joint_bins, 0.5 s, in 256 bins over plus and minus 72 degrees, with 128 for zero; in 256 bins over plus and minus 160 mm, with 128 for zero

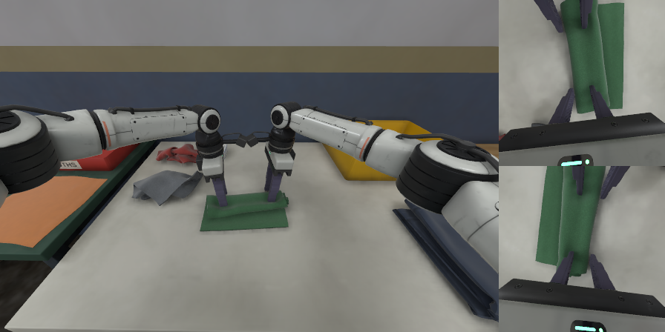R joints 90 9 -91 48 95 -86 -57, 599 -67 28, -1 9 -100, 99 12 0, 40. L joints 100 14 -110 61 111 -76 -40, 580 84 27, 1 -9 -100, -99 -12 0, 39. Torso joints 284. Base. Head 0 36. Camera 156 0 449, 81 0 -58, 0 -100 0

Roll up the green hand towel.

129 129 125 131 130 130 130 41 128 129 128 131 127 129 130 41 130 128 128 128 128 128
